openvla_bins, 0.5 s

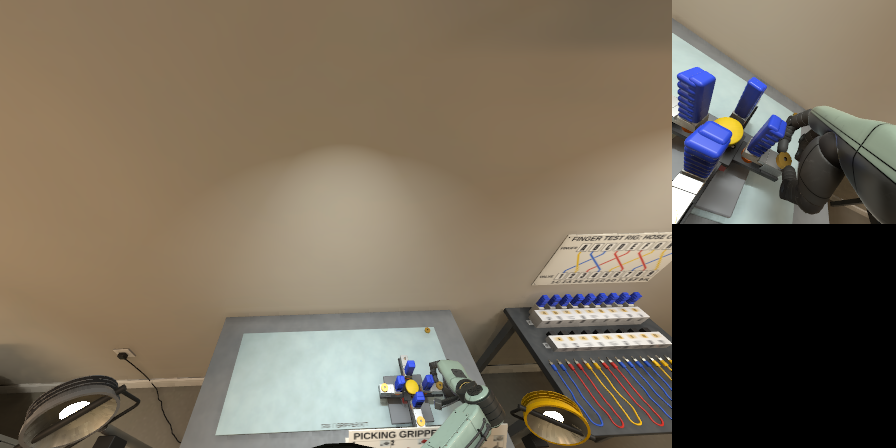R 364 566 847, 0 80 60, 9 -60 80, 3, tips 12 40 129, 34 71 131, 8 54 89, -13 48 80. Base. Camera 1071, 0 -80 -60

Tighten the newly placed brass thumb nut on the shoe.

128 128 128 128 128 128 9 134 126 128 123 130 128 128 128 128 128 128 128 128 128 128
